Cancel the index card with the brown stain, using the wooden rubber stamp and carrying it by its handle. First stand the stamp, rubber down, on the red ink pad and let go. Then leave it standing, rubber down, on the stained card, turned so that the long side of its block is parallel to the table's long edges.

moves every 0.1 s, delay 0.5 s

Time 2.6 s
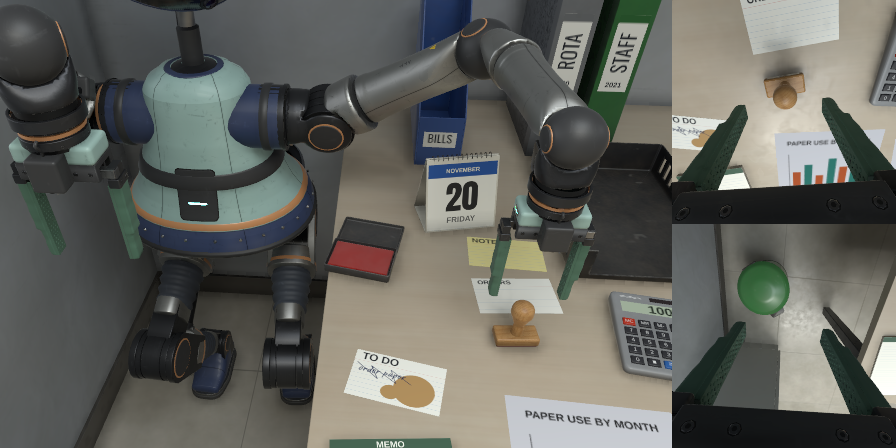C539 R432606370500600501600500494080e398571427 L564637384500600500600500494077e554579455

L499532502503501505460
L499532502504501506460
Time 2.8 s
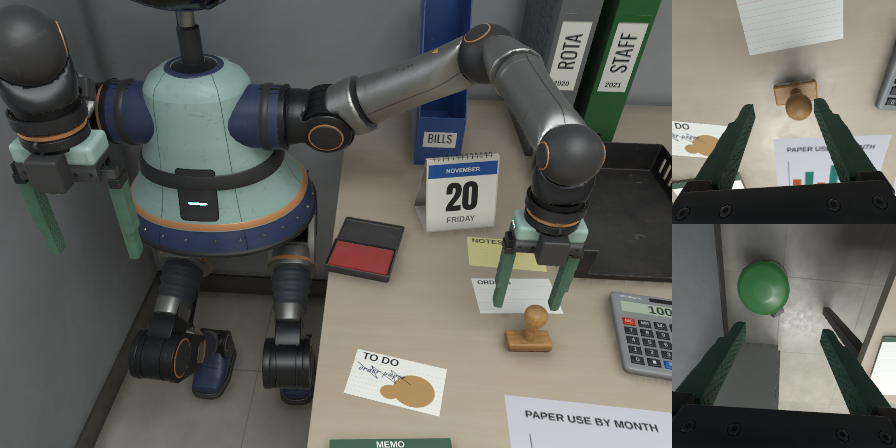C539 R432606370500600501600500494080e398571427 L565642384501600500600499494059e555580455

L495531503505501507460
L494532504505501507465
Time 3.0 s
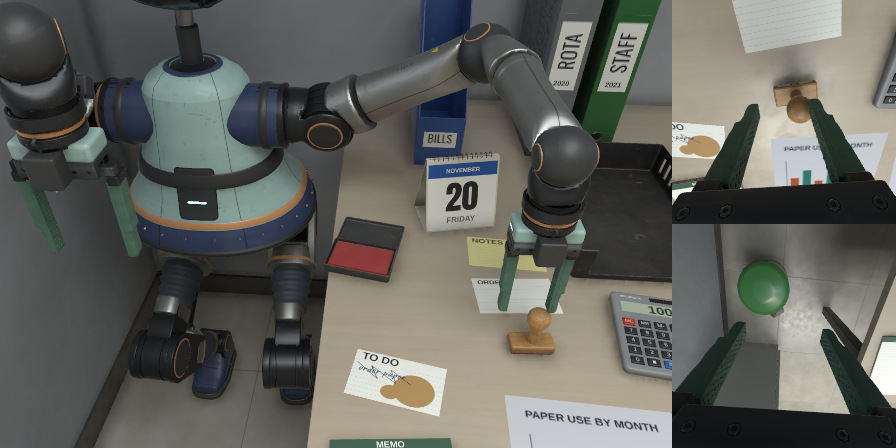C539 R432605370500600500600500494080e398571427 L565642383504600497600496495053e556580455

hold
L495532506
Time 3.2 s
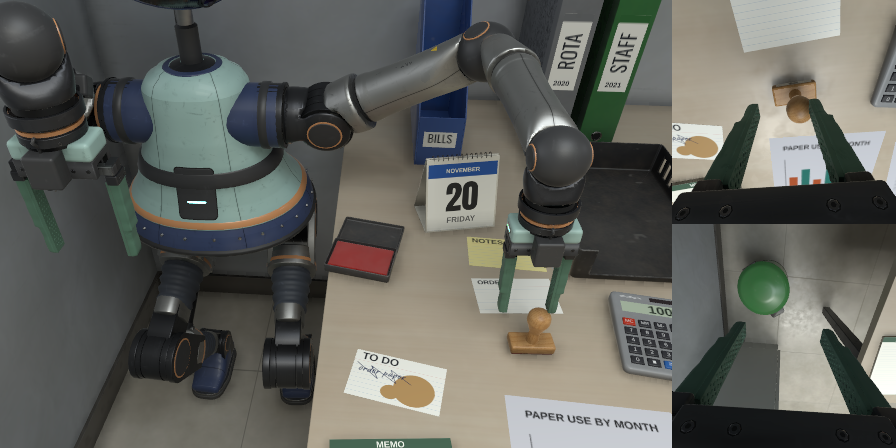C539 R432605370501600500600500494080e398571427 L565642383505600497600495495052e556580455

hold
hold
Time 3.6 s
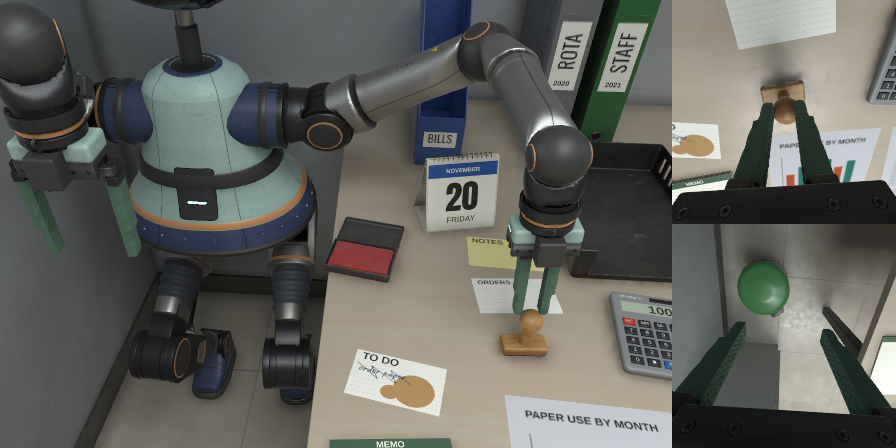C539 R432605370500600500600500494080e398571427 L566642382506600495600493495020e556581456

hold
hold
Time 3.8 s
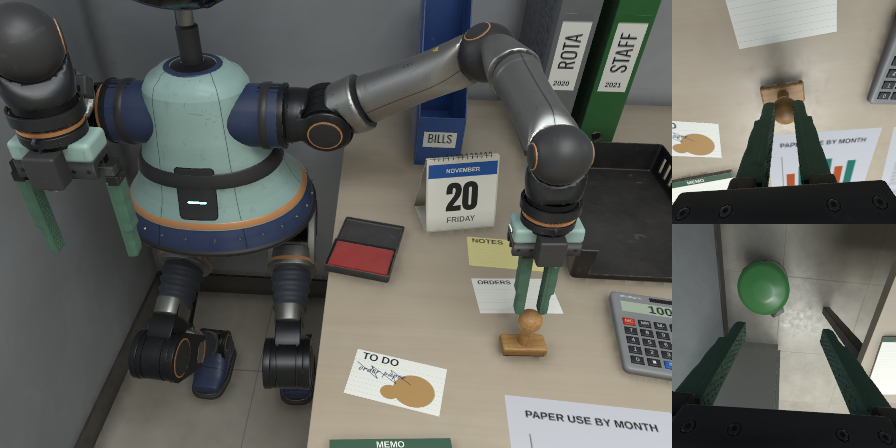C539 R432605370500600500600500494080e398571427 L566642382505600494600494495019e556581456

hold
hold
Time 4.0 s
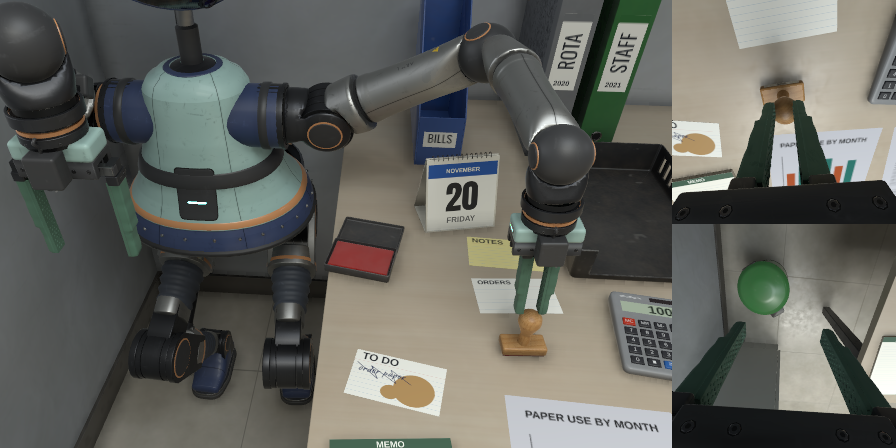C539 R432605370500600500600500494080e398571427 L566642382505600494600495495018e556581456

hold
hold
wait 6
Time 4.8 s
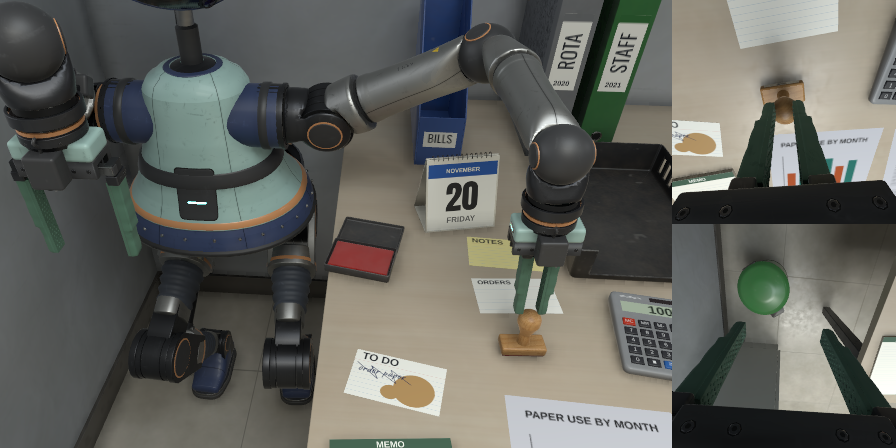C539 R432605370500600500600500494080e398571427 L566642382504600494600495495018e556581456

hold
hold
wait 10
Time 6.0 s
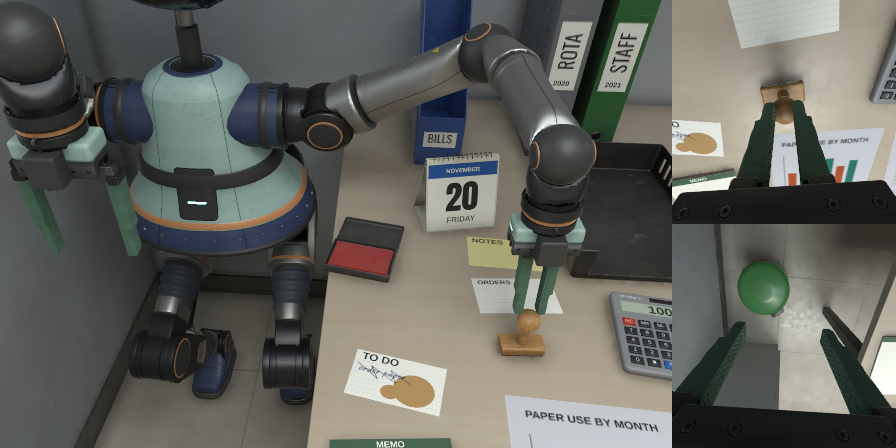C539 R432605370500600500600500494080e398571427 L565642382504600494600496495018e556581456

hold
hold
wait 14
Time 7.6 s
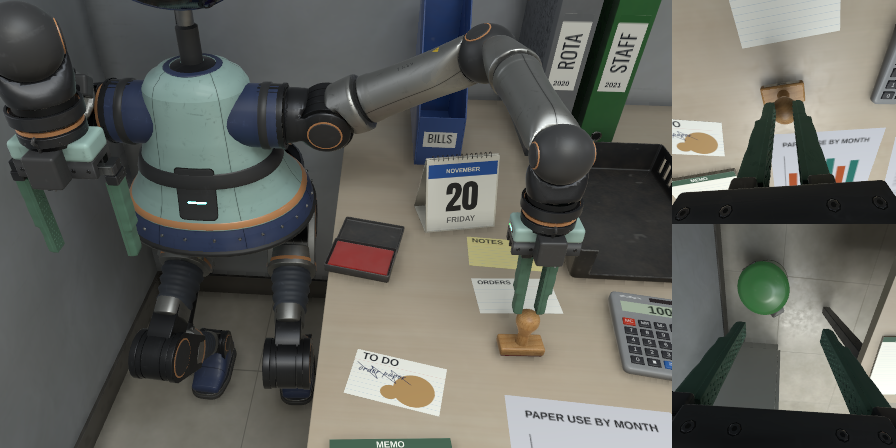C539 R432605370500600500600500494080e398571427 L565642382504600494600496495018e556581456

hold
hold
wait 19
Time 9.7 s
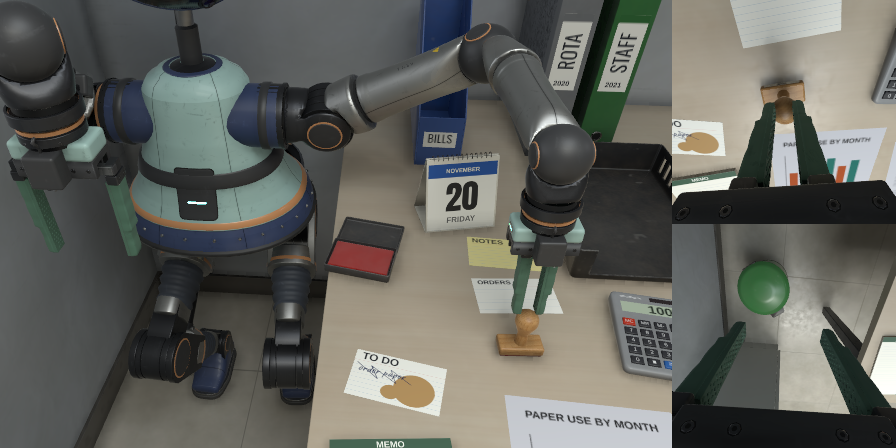C539 R432605370500600500600500494080e398571427 L565642382503600494600496494018e556581456

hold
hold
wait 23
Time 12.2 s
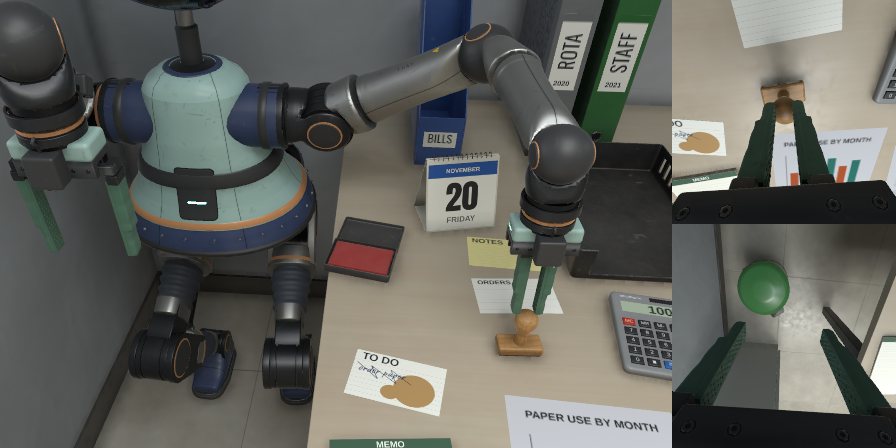C539 R432605370500600500600500494080e398571427 L564642382503600494600497494018e556581456

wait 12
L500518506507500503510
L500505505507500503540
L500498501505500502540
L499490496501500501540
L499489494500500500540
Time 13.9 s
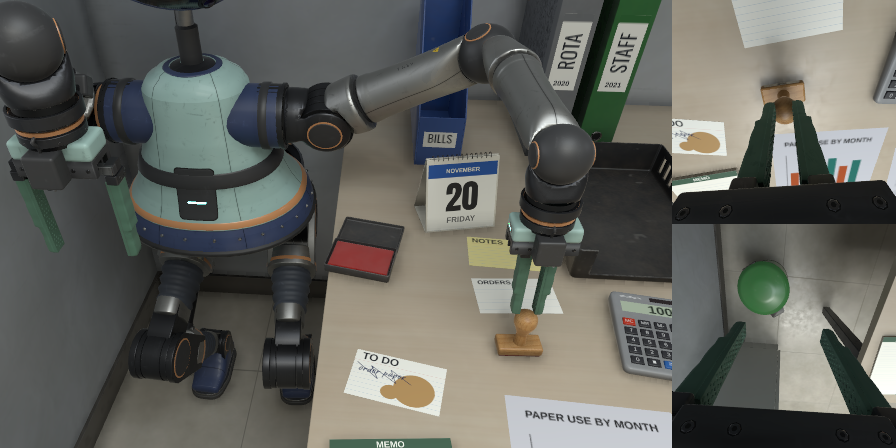C539 R432605370500600500600500494080e398571427 L564642382503600494600497494018e556581456

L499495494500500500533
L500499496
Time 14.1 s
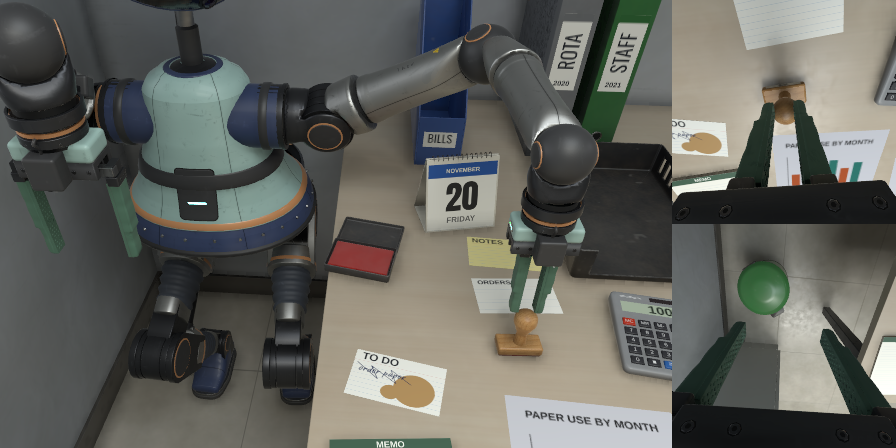C539 R432606370500600500600500494080e398571427 L564642383501600497600498494024e556581456

L500500498
hold
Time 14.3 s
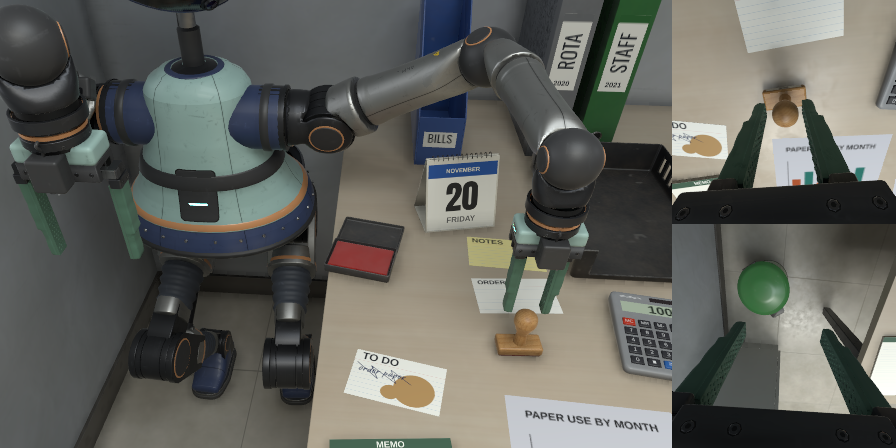C539 R432606370500600501600500494080e398571427 L564641383500600500600500494042e555581454

hold
hold
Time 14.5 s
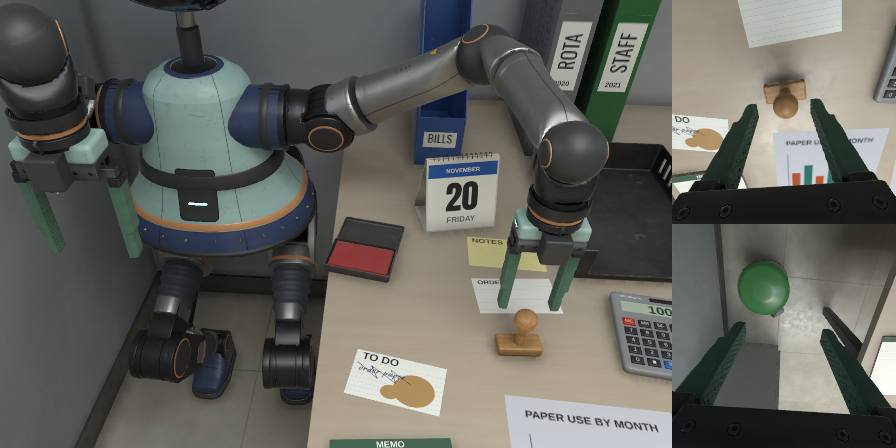C539 R432605370500600501600500494080e398571427 L564639381500600500600500494065e554579452

hold
hold
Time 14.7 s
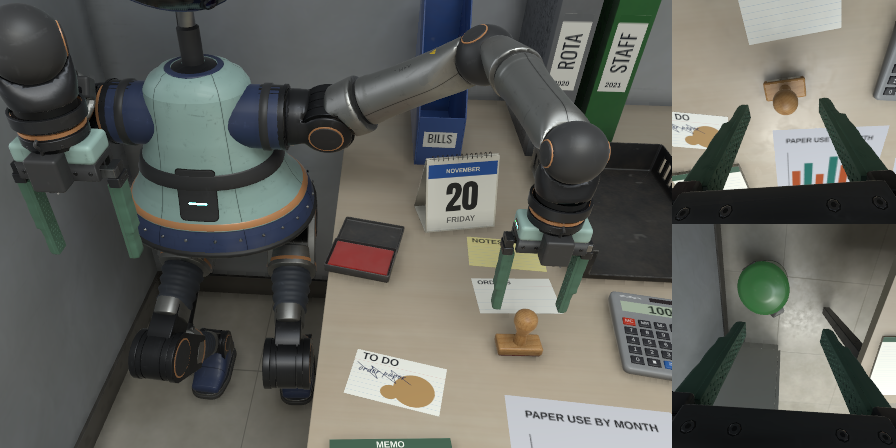C539 R432605370500600501600500494080e398571427 L564638381500600500600500494078e553579452

hold
L501501500
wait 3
L500508499
L500516497
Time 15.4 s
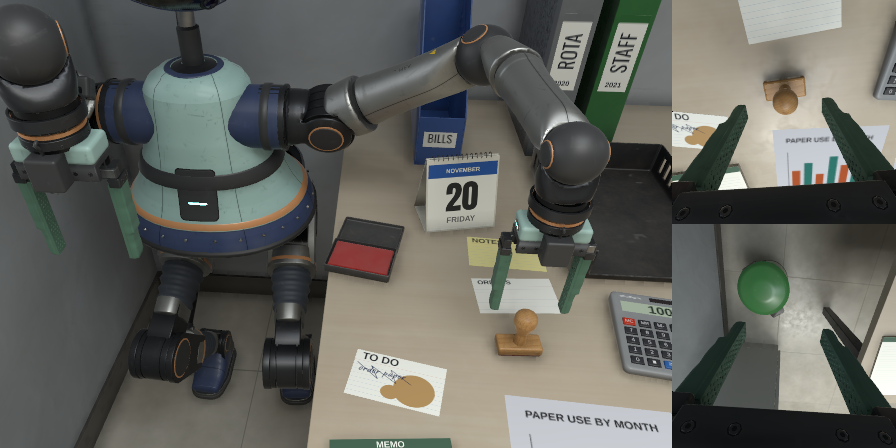C539 R432605370500600501600500494080e398571427 L564639381500600500600500494080e553579452

L500522497501500501500
L500524498501501501475e501505496
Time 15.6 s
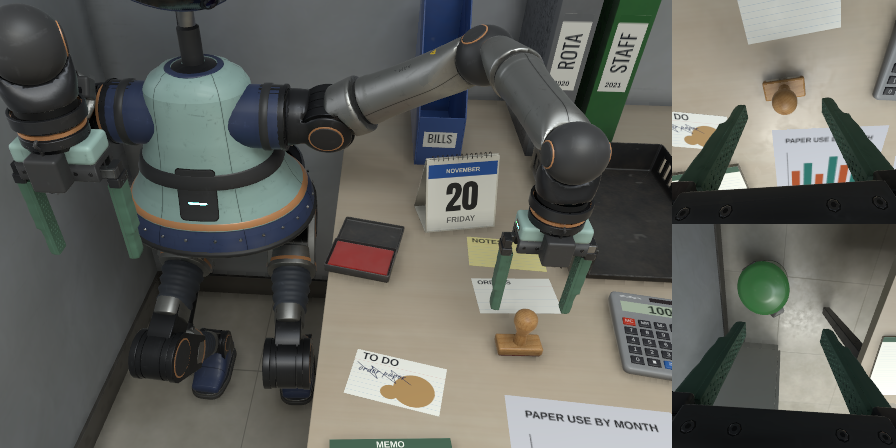C539 R432605370500600501600500494080e398571427 L564639381500600500600500494080e553579452

L500520499
L500511500
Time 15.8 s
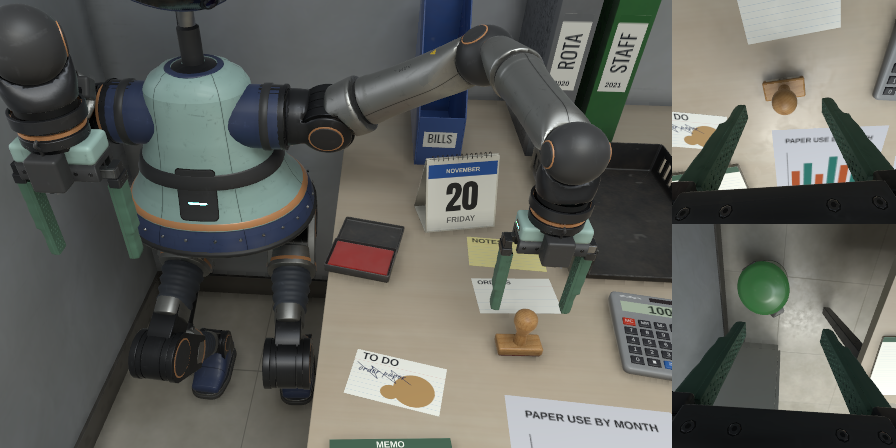C539 R432605370500600501600500494080e398571427 L564640381500600500600500494080e554580451

L500505500
L500502500
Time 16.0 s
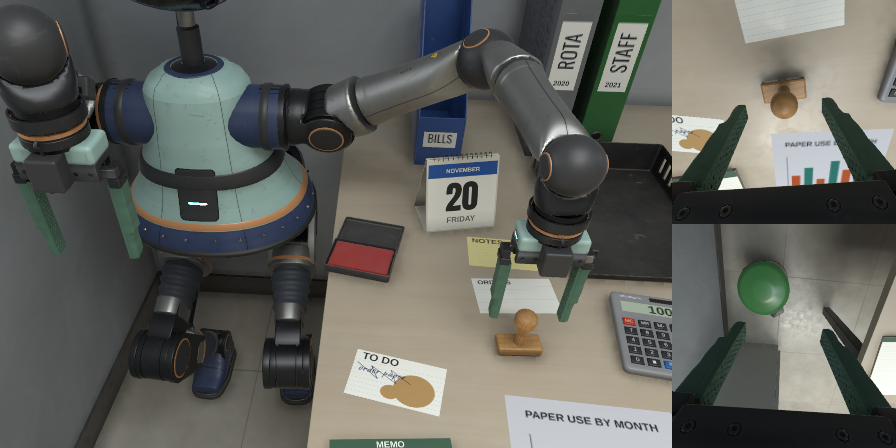C539 R432606370500600501600500494080e398571427 L564644380500600500600500494080e554581450

hold
L500500500500499500460
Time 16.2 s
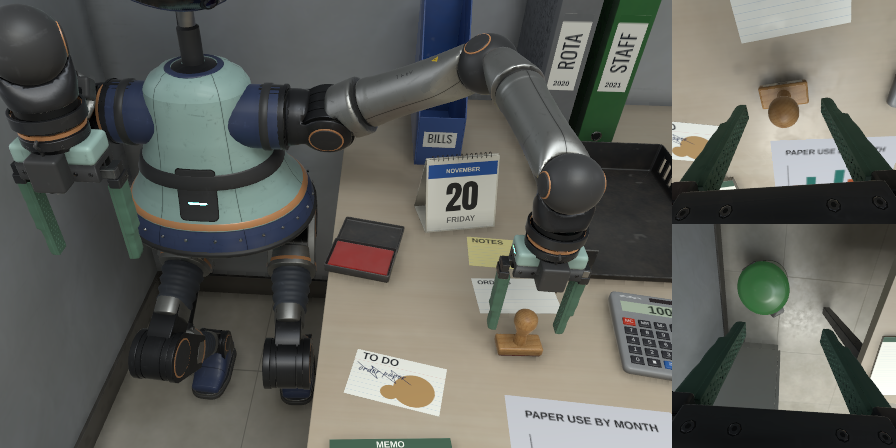C539 R432606370500600501600500494080e398571427 L565649380499600501600501493074e554582450

L500500500500500500460
L500500500500500500460
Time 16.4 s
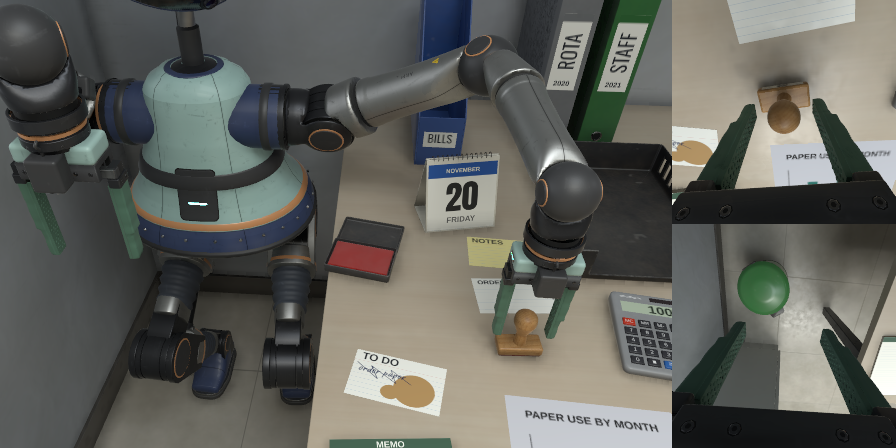C539 R432606370500600501600500494080e398571427 L564650380499600501600501493055e555583450

L500500500500500500460
hold
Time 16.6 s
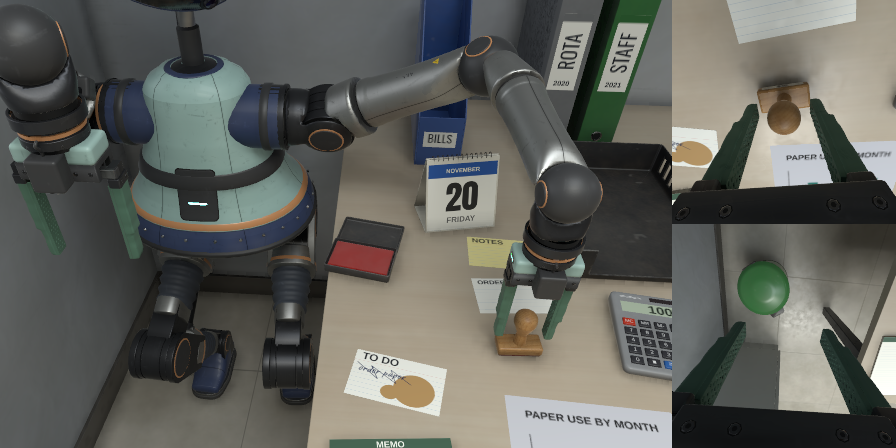C539 R432606370500600501600500494080e398571427 L564650380499600501600501493055e555583450

hold
hold
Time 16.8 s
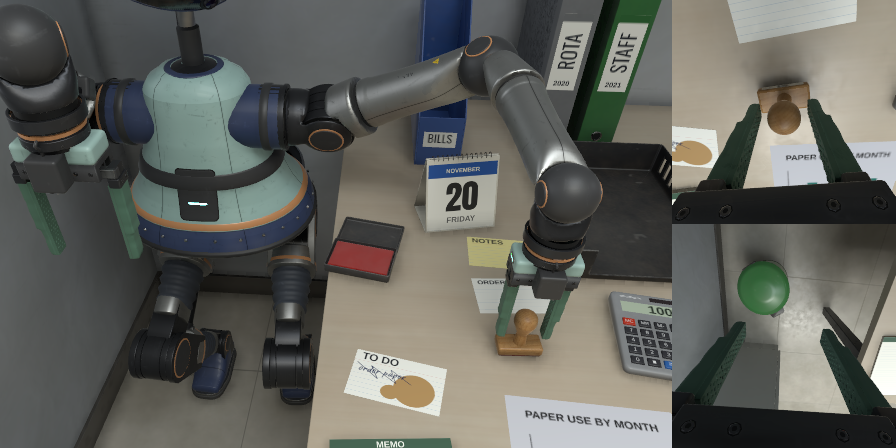C539 R432606370500600501600500494080e398571427 L564650380499600501600501494041e555583450

hold
hold
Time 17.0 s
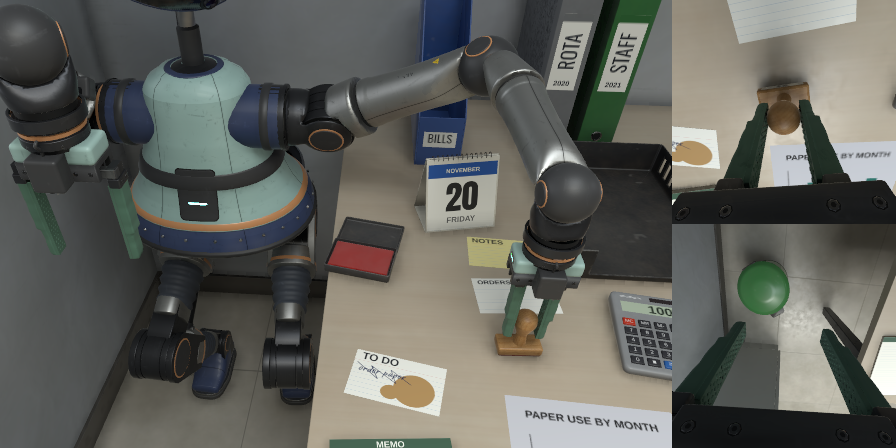C539 R432606370500600501600500494080e398571427 L564650380499600501600501494031e555583450

hold
L500499500
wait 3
L497492502
L493484506500502500500
L482480515500504500500
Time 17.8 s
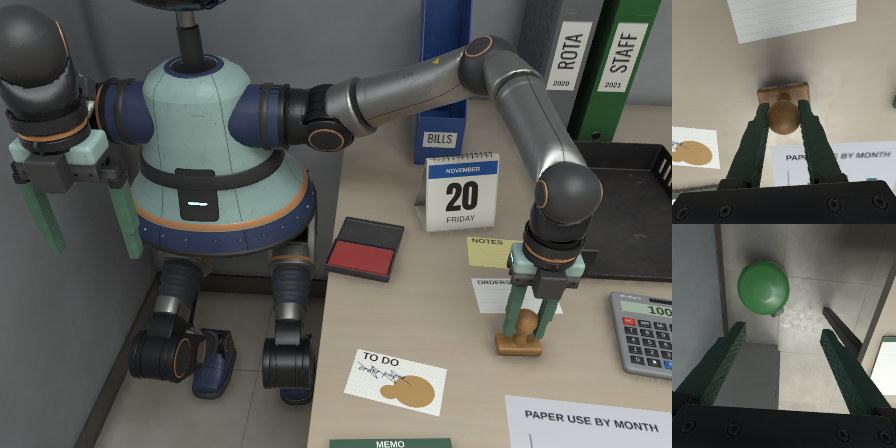C539 R432606370500600501600500494080e398571427 L564650380499600501600501494029e555583450

L471480525500505500500
L464483530500505500500
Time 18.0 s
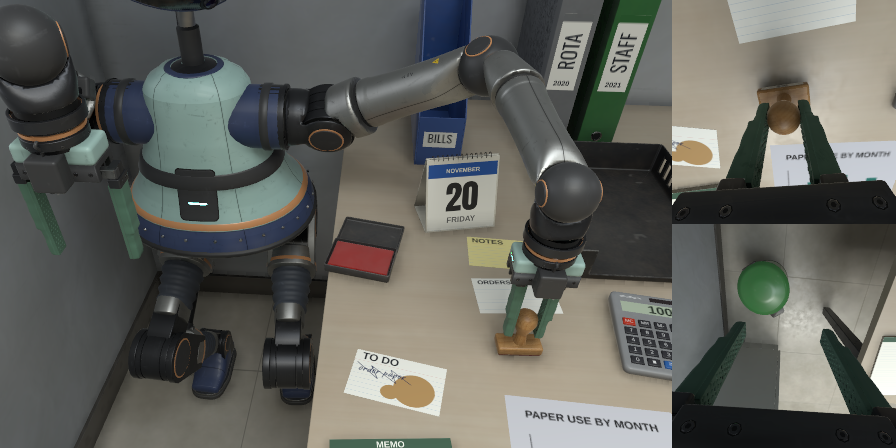C539 R432606370500600501600500494080e398571427 L564650380499600501600501494029e555583450

L462489533501505500500e503494528
L460494534501505500500
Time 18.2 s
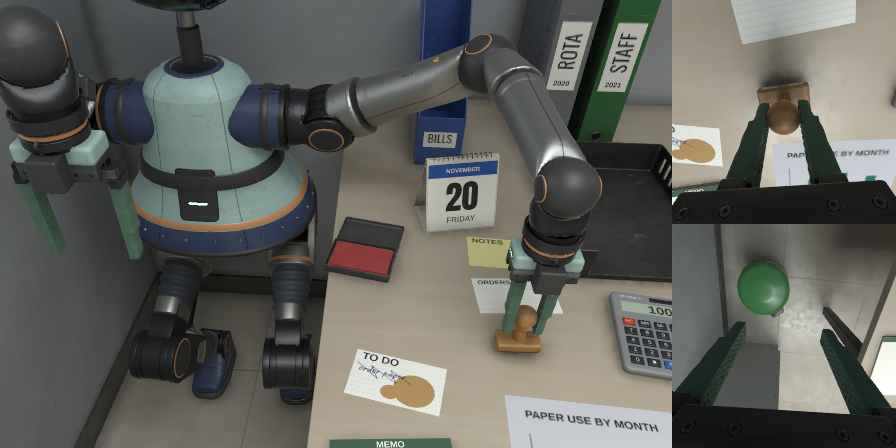C539 R432606369500600501600500494080e398571427 L563648380499600500600501493029e555582450

L460496534501504501500
L460498534501504501500
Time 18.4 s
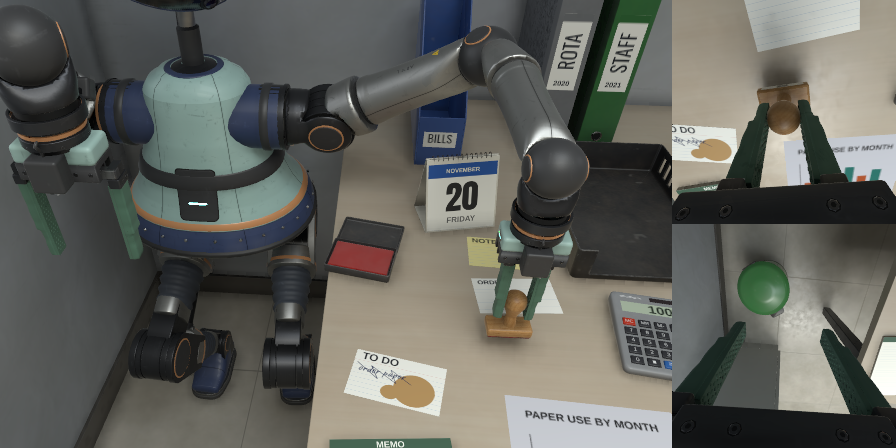C539 R432606370500600501600500494080e398571427 L557642386500600500599500489029e556580457

L459500534501504501500
L460502534501505500500e497495515
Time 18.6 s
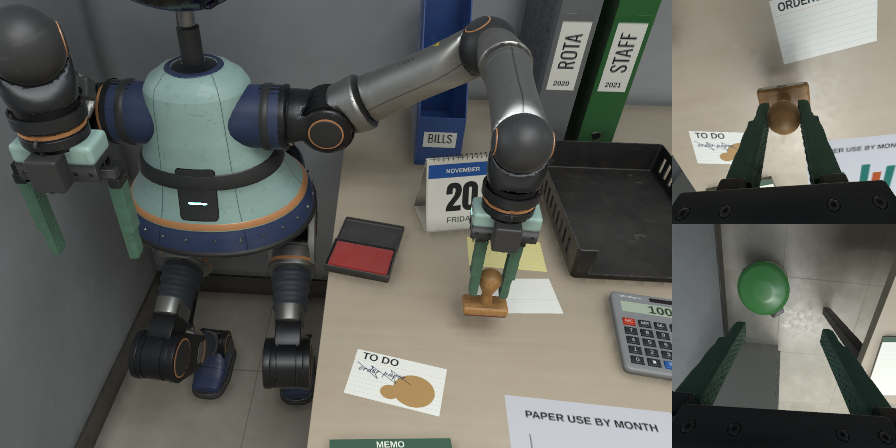C539 R432606370500600501600500494080e398571427 L548640393500600500599500485029e556579464

L460503534501505500500e496494513
L463504530501505501500e496495509
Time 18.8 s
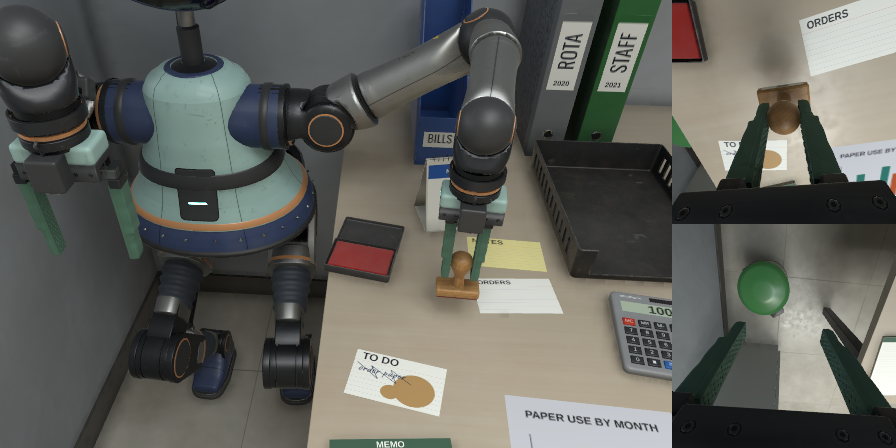C539 R432606370500600501600500494080e398571427 L539639400500600500598500481029e557578469

L466506527501505501500
L476506520501503501500
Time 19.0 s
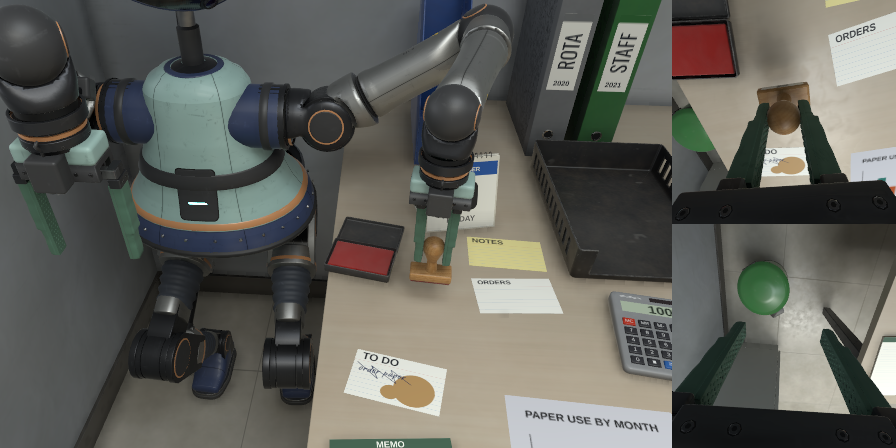C539 R432606370500600501600500494080e398571427 L532638405500600500598500479029e557578472

L486504512500502501500
L493502505
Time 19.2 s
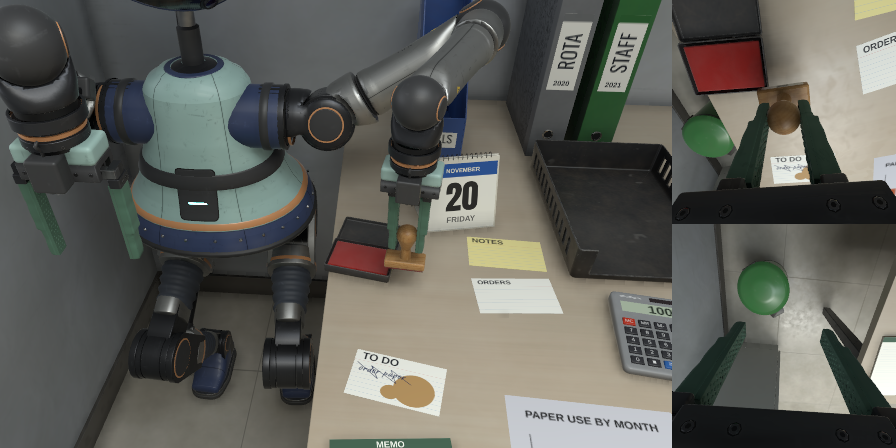C539 R432606370500600501600500494080e398571427 L521639414501600500597499474029e556577476

hold
hold
